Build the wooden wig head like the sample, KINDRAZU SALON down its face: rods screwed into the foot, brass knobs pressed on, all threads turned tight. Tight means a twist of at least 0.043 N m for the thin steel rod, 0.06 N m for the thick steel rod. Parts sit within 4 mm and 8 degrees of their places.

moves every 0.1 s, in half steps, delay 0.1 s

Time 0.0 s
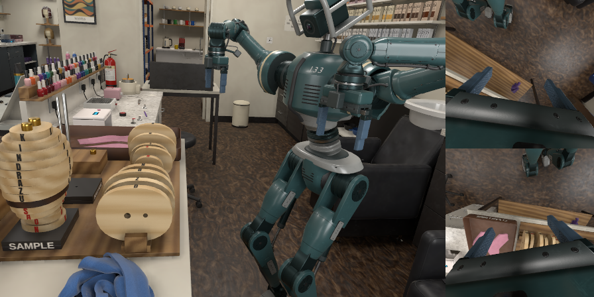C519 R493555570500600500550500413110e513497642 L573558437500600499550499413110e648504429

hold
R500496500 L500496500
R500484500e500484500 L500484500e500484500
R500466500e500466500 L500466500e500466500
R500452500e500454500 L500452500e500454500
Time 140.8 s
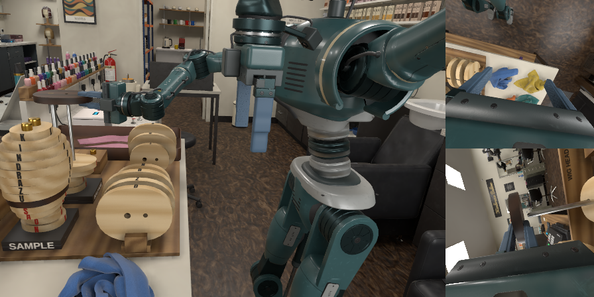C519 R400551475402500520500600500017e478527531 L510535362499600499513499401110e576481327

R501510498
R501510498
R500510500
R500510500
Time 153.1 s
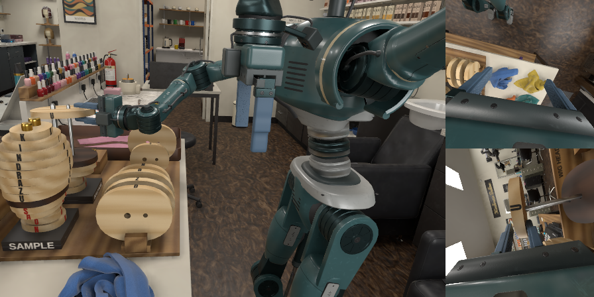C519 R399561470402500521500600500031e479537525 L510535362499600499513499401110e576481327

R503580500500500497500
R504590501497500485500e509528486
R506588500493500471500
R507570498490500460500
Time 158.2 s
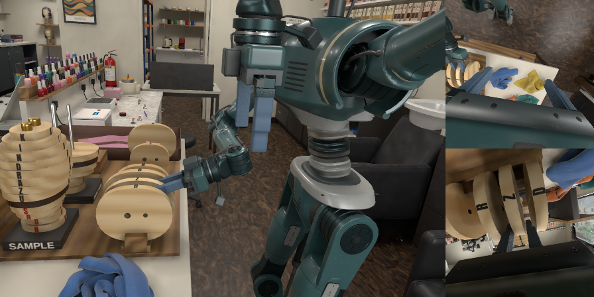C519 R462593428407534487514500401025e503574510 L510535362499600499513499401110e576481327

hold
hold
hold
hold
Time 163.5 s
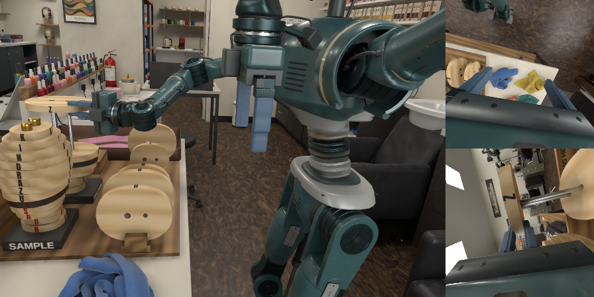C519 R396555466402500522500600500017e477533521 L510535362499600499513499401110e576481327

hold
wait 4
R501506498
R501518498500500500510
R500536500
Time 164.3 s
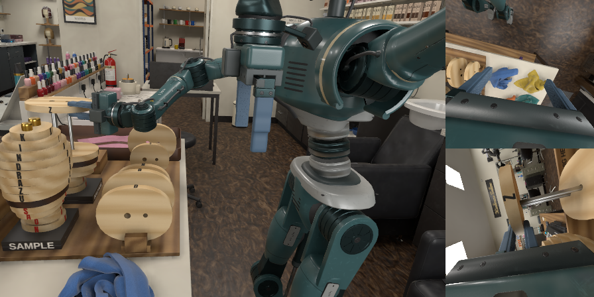C519 R396557465402500522500600500023e477534520 L510535362499600499513499401110e576481327

R500552500
R502572501501500498500
R503582500500502494500e511534481
R508584499496500481500e508524488
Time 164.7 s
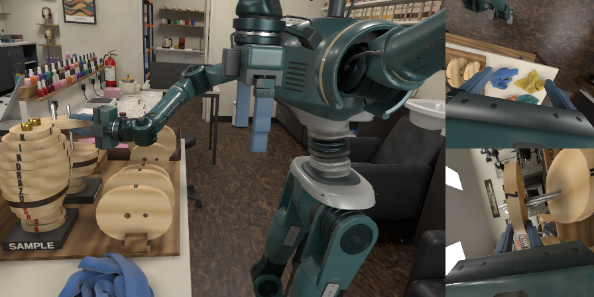C519 R397570466402501522501600500027e479540517 L510535362499600499513499401110e576481327

R514572496492500469500e506512500
R515550497492500467500
R517530496493500468500
R521512494496500481500
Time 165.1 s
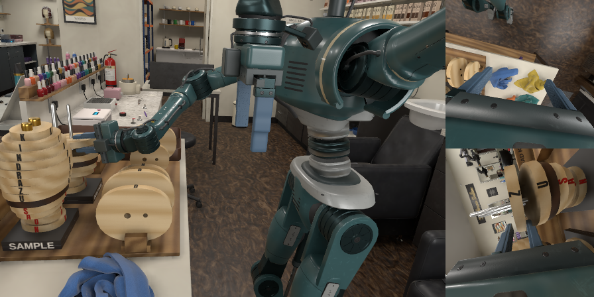C519 R400582465405524521523597495027e480542518 L510535362499600499513499401110e576480327

R526502494499500492500
R526500494
R521498497500500500500
R511500499
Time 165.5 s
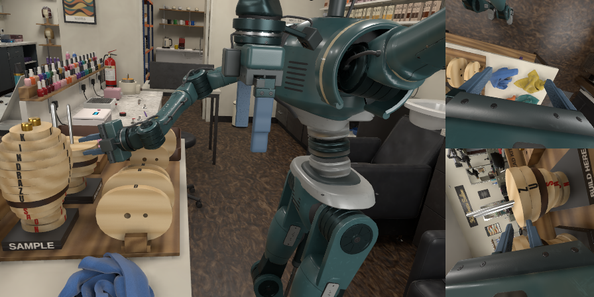C519 R405582464406528521527596494027e480542519 L510535362499600499513499401110e576480327

hold
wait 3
R500502500
hold
hold
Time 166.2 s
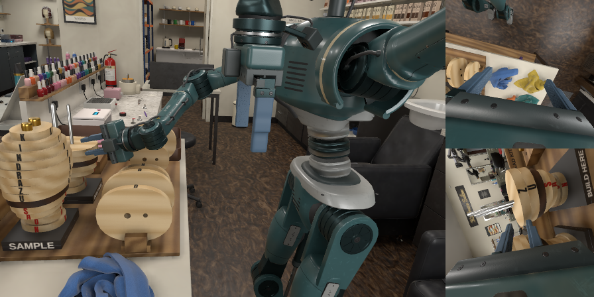C519 R405582464406527521527596494027e480542519 L510535362499600499513499401110e576481327

hold
R516496500497500500500
R534492503494502500500
R553488521487502500500
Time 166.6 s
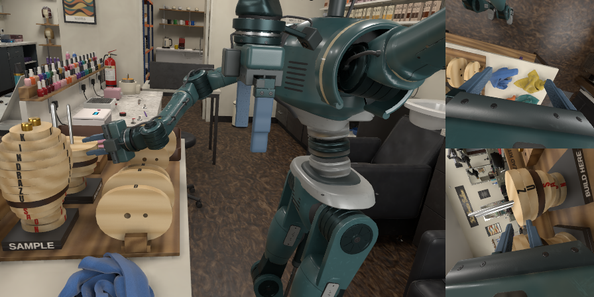C519 R408581464406528521527596492027e481542521 L510535362499600499513499401110e576480327

R566488543477504499500e513498568
R569492577464506499500e527496601
R562496600454508498500e544496621
R561496617449510499500e564492635
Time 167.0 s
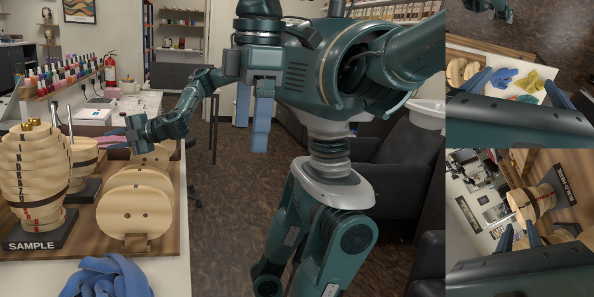C519 R422580478407534517527591469027e486542540 L510535362499600499513500401110e576481327

R561496620446510499500e579486633
R559496619446510499500e593474629
R559498619446510499500e605460620
R561496620446510499500
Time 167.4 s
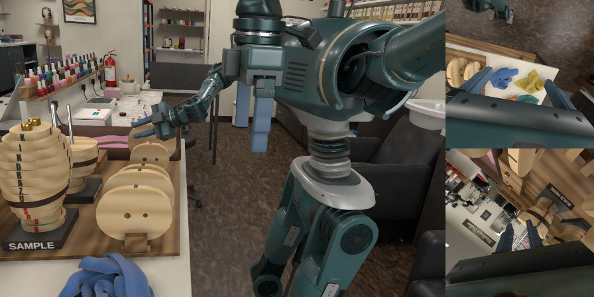C519 R434579503409541509525571435027e505537568 L510535362499600499513500401110e576481327

R559496619448510500500
R561496620448510500500
R558494617448510500500
R556496613446510499500
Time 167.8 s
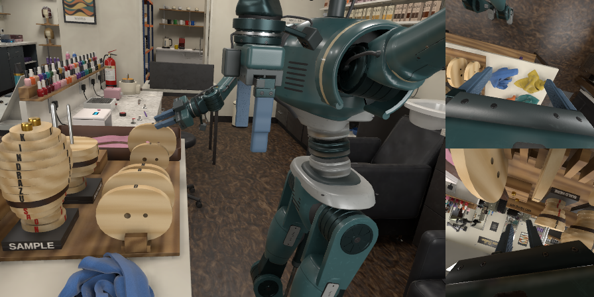C519 R447578527410543499520541411027e532520585 L510535362499600499513499401110e576481327

R551500606446508499500
R540508589452508498500
R527514564460508498500
R512518539472506500500
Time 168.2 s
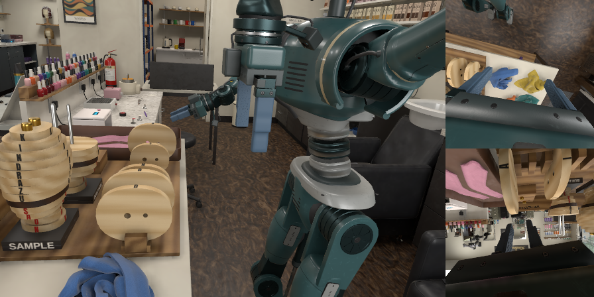C519 R456579546410543490515508402027e549506588 L510535362499600499513499401110e576481327

R501516517483502499500
R499510504490502499500
hold
R498500499500500500500
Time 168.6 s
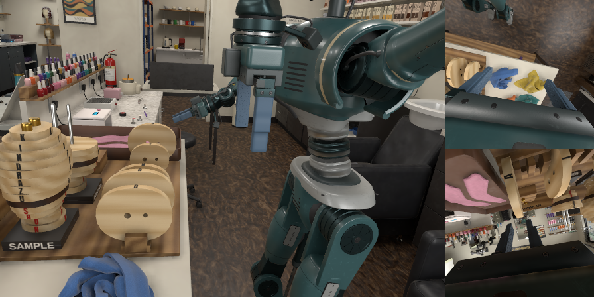C519 R456582548410542488514500401027e549506588 L510535362499600499513499401110e576481327

hold
hold
R500510500
R497524500
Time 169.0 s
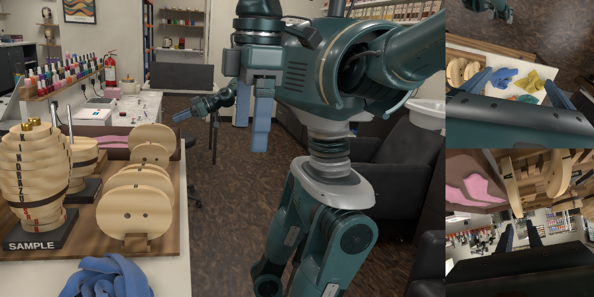C519 R456582548410542487514500401027e549507588 L510535362499600499513499401110e576481327

R487536500
R476540498
R464536496
R460528495
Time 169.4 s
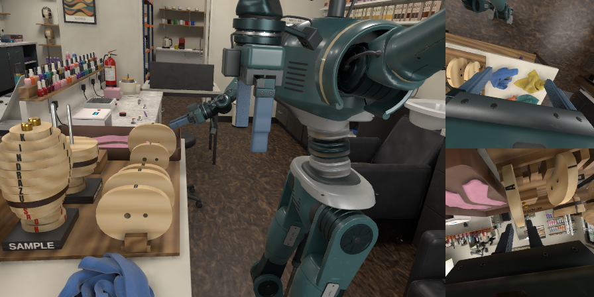C519 R451590548410542487514500401027e542513587 L510535362499600499513499401110e576481327

R465518494
R477510496
R488504498
hold
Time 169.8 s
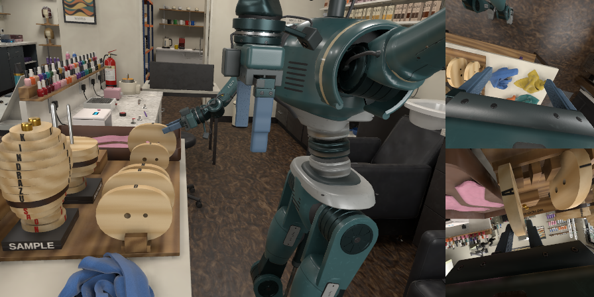C519 R446593547410543487514500401027e538516587 L510535362499600499513499401110e576481327

hold
R500500500500500500472
hold
hold
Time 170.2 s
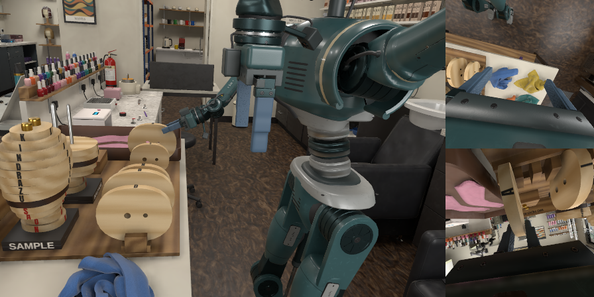C519 R446593547410543487514500401018e538517587 L510535362499600499513499401110e576481327

hold
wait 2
R500488500
R500470500
R498440499502500501500
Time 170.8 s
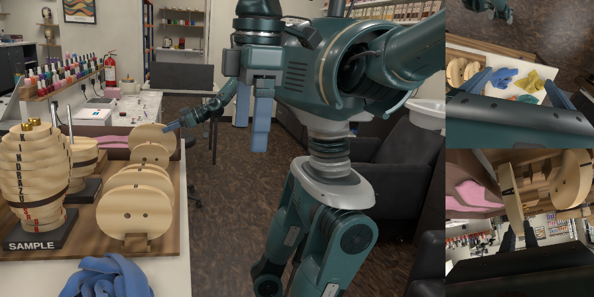C519 R446590547411543487514500401017e539515587 L510535362499600499513499401110e576481327

R498420493505500504500
R487412478515500504500
R475414458526500506500
R462428434543500508500
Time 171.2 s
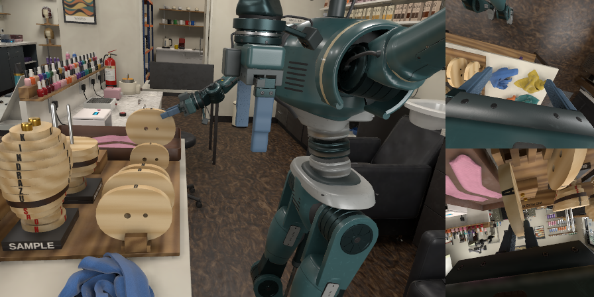C519 R443573543410542492514510401017e543511588 L510535362499600499513499401110e576481327

R453446416556500508500
R447456405562500508500e384568467
R442454401564500507500
R441452400568498510500
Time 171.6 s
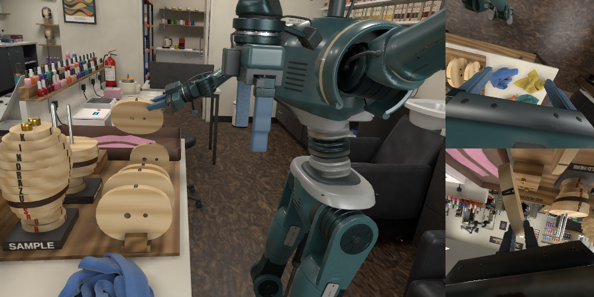C519 R432563524407536510511551415017e521523581 L510535362499600499513499401110e576480327

R442454398569498508500
R443454400566500509500
R443452397566500509500e387516392
R445456398563500509500e403502389
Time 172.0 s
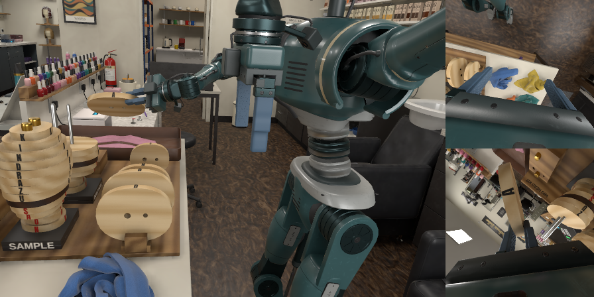C519 R420553503406522524507586449017e495531561 L510535362499600499513499401110e576481327

R443458397560498509500e417492388
R442472404550498506500
R444484411540498505500
R444500418529500503500
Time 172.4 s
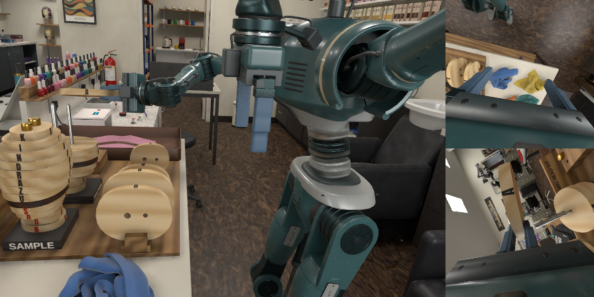C519 R408547482405507529502599484017e481530538 L510535362499600499513499401110e576481327

R445510422521500502500
R449512430516498503500
R455512441513498503500
R467510459510498501500e493498447
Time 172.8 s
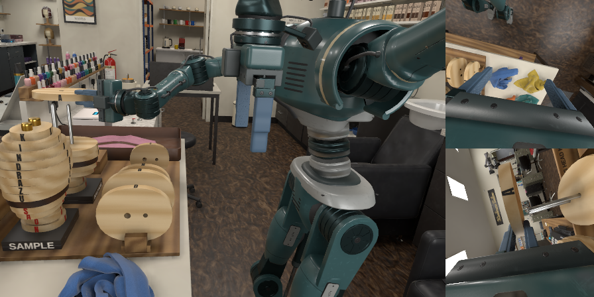C519 R398549468405501530500600497017e477532520 L510535362499600499513499401110e576481327

R481508473507498501500
hold
R498502499
hold
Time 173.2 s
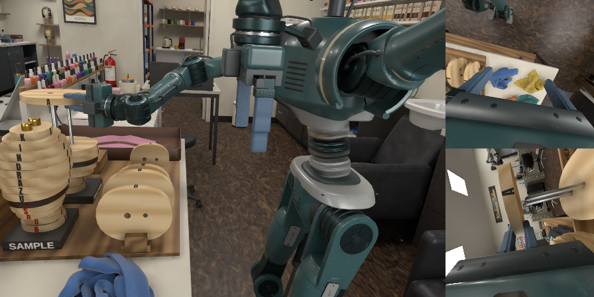C519 R395550464404500529500600500017e476531516 L510535362499600499513499401110e576481327

hold
R500500500
R500504503502502501500
R500506506
R502508504
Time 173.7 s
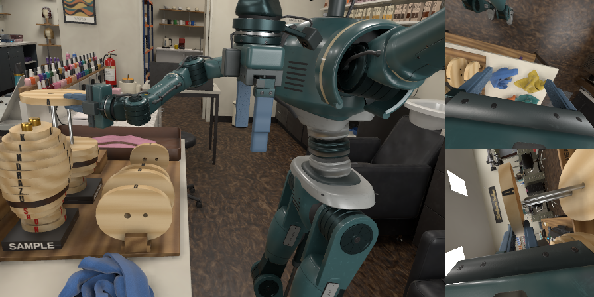C519 R395550465405500530500600500017e476532515 L510535362499600499513499401110e576481327

R502510501
R500512500
R500510500
R500508500
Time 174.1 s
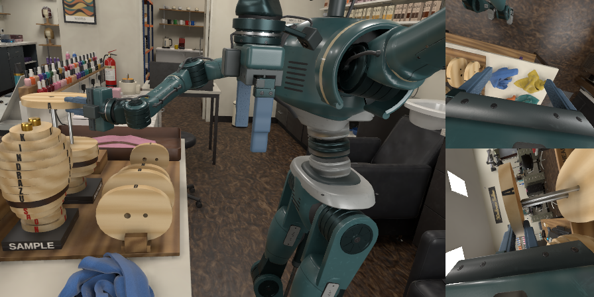C519 R395553465405500530500600500017e477533515 L510535362499600499513499401110e576481327

R500508500
R500510500
R501510498
hold
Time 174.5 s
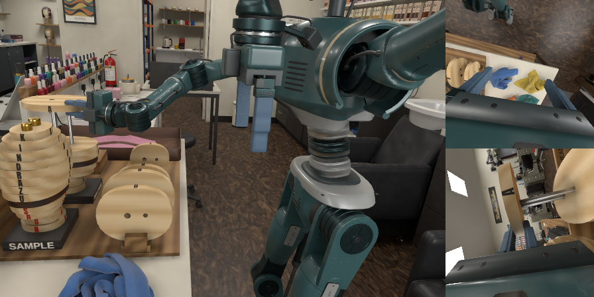C519 R395555465405500530500600500017e477534515 L510535362499600499513499401110e576481327

hold
hold
R500508500
R500520500500500500510
R500536500500500500508
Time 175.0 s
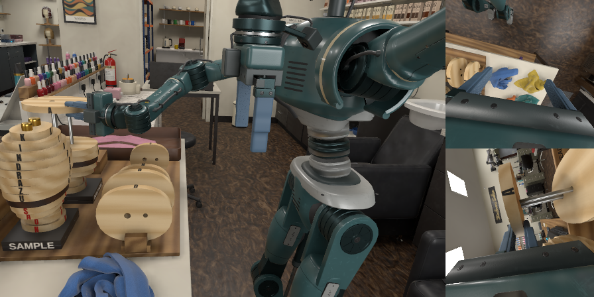C519 R395557465405500530500600500017e477535514 L510535362499600499513499401110e576481327

R502550501
R502570501
R503578500500500497500e511532478
R508570496496500489500
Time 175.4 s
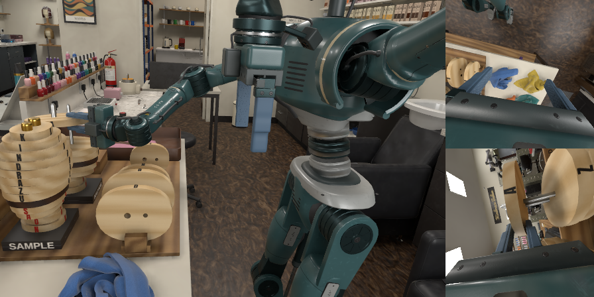C519 R395568465405500530500600500025e479542511 L510535362499600499513499401110e576481327

R515552494494500482500
R518530494492500478500
R518514494493500481500
R522504492496500489500
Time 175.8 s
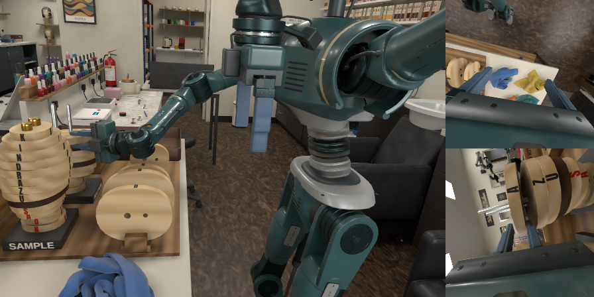C519 R398578464406514530513599496025e480543512 L510535362499600499513499401110e576481327

R528500492
R525500492501500498500
R521500494
hold
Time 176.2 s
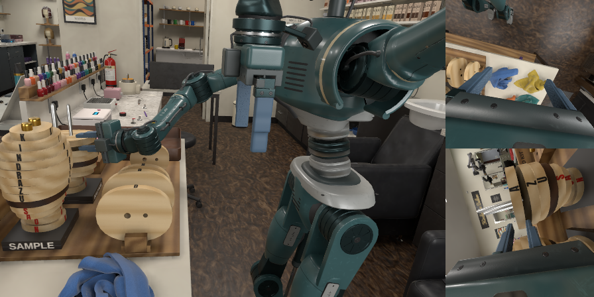C519 R403578462406517530516599495025e480544513 L510535362499600499513499401110e576481327

hold
hold
hold
R516496493497500500500
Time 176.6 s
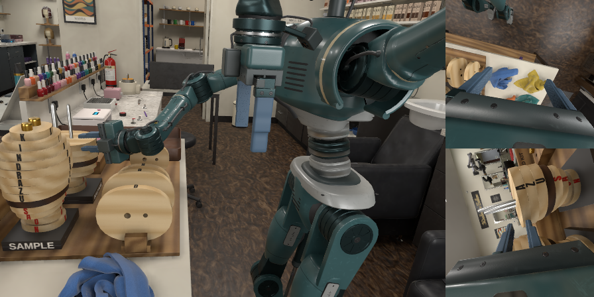C519 R404578462406517530516599495025e480544513 L510535362499600499513499401110e576481327

R537492487493500499500
R562490479483500499500e501502511
R579488475472502500500
R590492471457504498500
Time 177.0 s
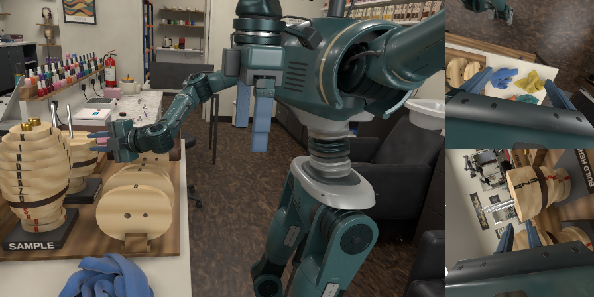C519 R416576458406521527517597484025e481545515 L510535362499600499513499401110e576481327

R590500471446506499500
R593504471439506498500
R594504470436506498500e525542508
R592502468436506498500e526540504
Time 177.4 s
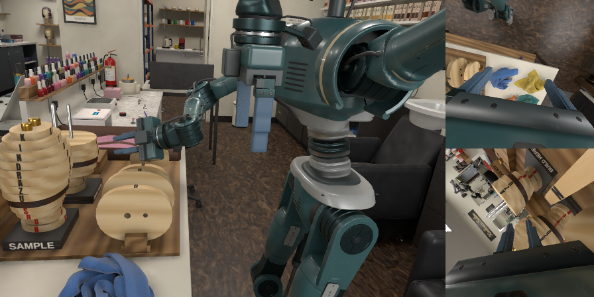C519 R435576452408534519518581445025e485553517 L510535362499600499513499401110e576481327

R592502468436506498500e530544502
R594502467436506498500e535550498
R594502467436504498500e539552497
R589502466436504498500e544550495
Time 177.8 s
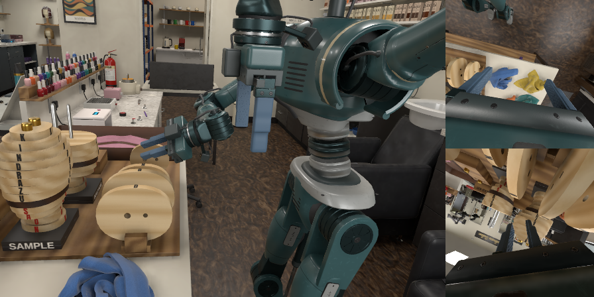C519 R455577446409541505517547413025e492563517 L510535362499600499513499401110e576481327

R580506468437506497500e545548496
R564512473444504498500e543542499
R544518479454504498500e536532507
R522518487470502498500
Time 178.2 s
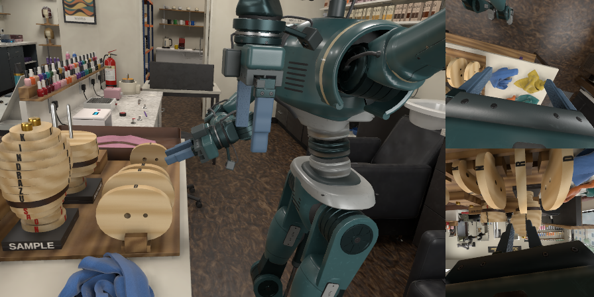C519 R469579440410543490514508401025e501572517 L510535362499600499513499401110e576481327

R506516492483502499500
R498510499492500501500
hold
R500500500
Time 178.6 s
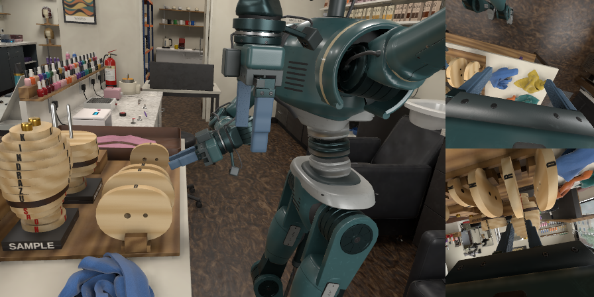C519 R469581439410542487514500401025e503573519 L510535362499600499513499401110e576481327

hold
R500502500
R498512499
R497524500
R487534500
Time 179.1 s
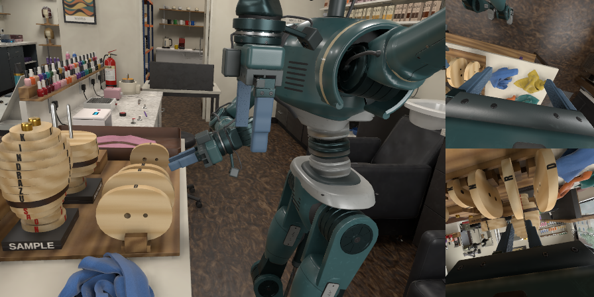C519 R469583439410542487514500401025e504573519 L510535362499600499513499401110e576481327

R476540498
R463536497
R459526496e489492501
R464516496
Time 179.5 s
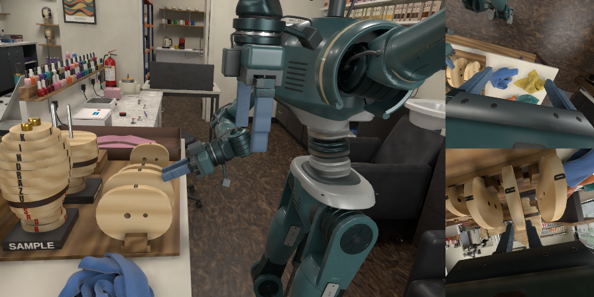C519 R463590438410542487514500401025e504573520 L510535362499600499513499401110e576481327

R477512496
R488504498
R497500500
R500500500
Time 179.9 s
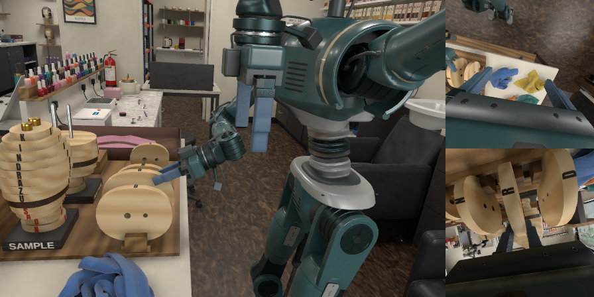C519 R459591438410542487514500401025e503573520 L510535362499600499513499401110e576481327

R500500500500500500474
hold
hold
hold
